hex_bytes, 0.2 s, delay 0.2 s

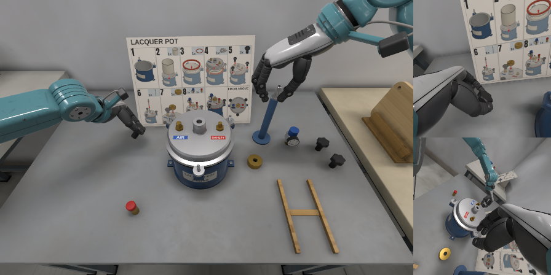R 143 250 326, 0 100 0, -98 0 18, 18, tips 15 30 124, 21 63 125, 4 63 125. L -216 440 412, 47 88 -1, 38 -21 -90, 17, tips 15 -25 124, 14 -69 125, 6 -45 64. Base. Head 0 50. Camera 1282, 0 77 64, 100 0 0

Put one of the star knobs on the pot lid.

800800800800800800D118008008008008008008008008007AB8707CE712914910FB4800800800800800800800800800800800800800800
